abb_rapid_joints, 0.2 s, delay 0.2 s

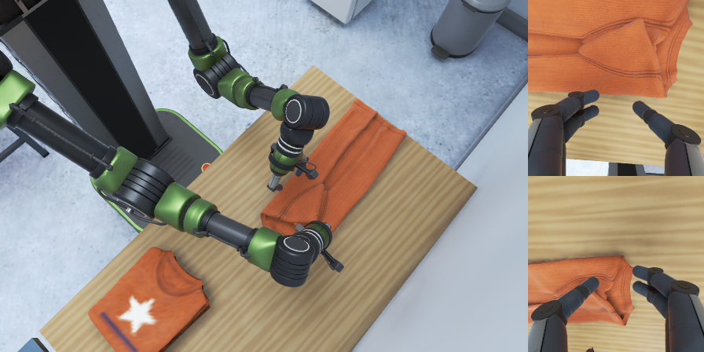R joints -15 47 56 43 -89 109, 707 33 87, 0 9 -100, 0 -100 -9, 44, tips 0 -31 146, 12 30 147, -12 30 147. L joints -3 17 110 43 -111 112, 549 131 91, 10 1 -99, 0 -100 -1, 44, tips 0 31 146, 12 -30 146, -12 -30 146. Torso joints 529. Base. Camera 748 -189 1102, -23 26 -94, 74 67 1
T_ROB_R: MoveAbsJ [-14.7,47.5,55.5,43.0,-88.8,109.3], vmax, fine, tool0;
T_ROB_R: g_MoveTo 44.1;
T_ROB_R: Set_thumb [0.0,-31.4,145.7];
T_ROB_R: Set_index [11.5,30.0,146.8];
T_ROB_R: Set_middle [-11.5,29.6,146.8];
T_ROB_L: MoveAbsJ [-2.7,16.7,109.5,42.7,-111.2,112.0], vmax, fine, tool0;
T_ROB_L: g_MoveTo 44.1;
T_ROB_L: Set_thumb [0.0,31.1,145.5];
T_ROB_L: Set_index [11.5,-30.2,146.3];
T_ROB_L: Set_middle [-11.5,-29.9,146.2];
Set_torso [529.3];
Set_base [0.0,0.0,0.0];

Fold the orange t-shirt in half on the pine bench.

T_ROB_R: MoveAbsJ [-15.8,48.2,54.1,42.8,-87.5,109.6], vmax, fine, tool0;
T_ROB_R: g_MoveTo 44.5;
T_ROB_R: Set_thumb [0.0,-31.5,145.7];
T_ROB_R: Set_index [11.5,30.1,146.8];
T_ROB_R: Set_middle [-11.5,30.4,146.7];
T_ROB_L: MoveAbsJ [-2.7,16.7,109.5,42.8,-111.2,112.0], vmax, fine, tool0;
T_ROB_L: Set_thumb [0.0,31.2,145.5];
T_ROB_L: Set_index [11.5,-30.3,146.2];
T_ROB_L: Set_middle [-11.5,-30.0,146.1];
Set_base [0.0,-9.8,0.0];
